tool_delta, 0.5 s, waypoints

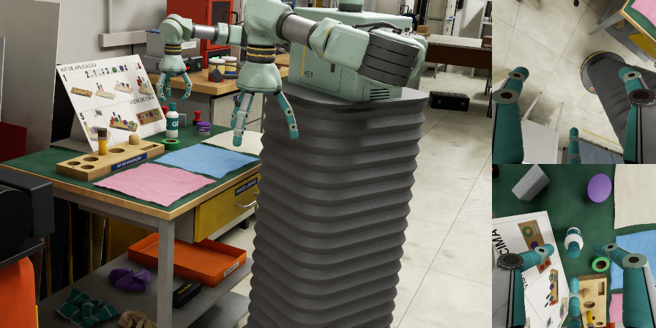R -235 431 2058, 1 100 0, 39 0 -92, 69, tips 0 -43 147, 37 21 146, -37 21 146. L 41 317 1208, 0 100 0, -55 0 84, 142, tips 0 82 147, 71 -41 147, -71 -41 147. Base. Camera 1382, 2 31 95, 100 -6 0

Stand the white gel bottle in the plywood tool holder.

R505494573500500500501i500500500m500500500 L501500500 B500500500
